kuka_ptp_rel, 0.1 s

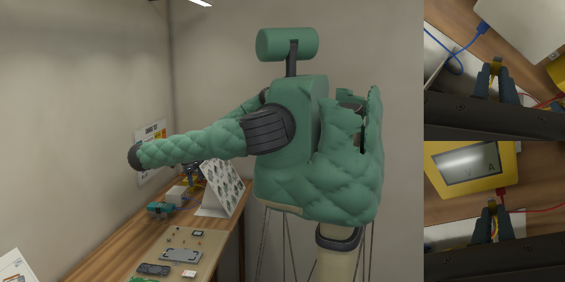R joints 94 60 -124 92 93 -67 18, 738 -511 82, -14 -3 -99, 22 -98 0, 11. L joints 75 -1 -96 78 -97 77 -61, 693 -313 112, -11 -9 -99, 64 -77 0, 15. Torso joints 802. Base. Camera -299 1286 791, 46 -86 -23, -89 -46 -3

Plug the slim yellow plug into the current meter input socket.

R: PTP_REL {A1 -0.23, A2 -0.23, A3 0.23, A4 0.62, A5 0.00, A6 0.03, A7 1.03}
R: GRIP(0.1)
L: GRIP(0.0)
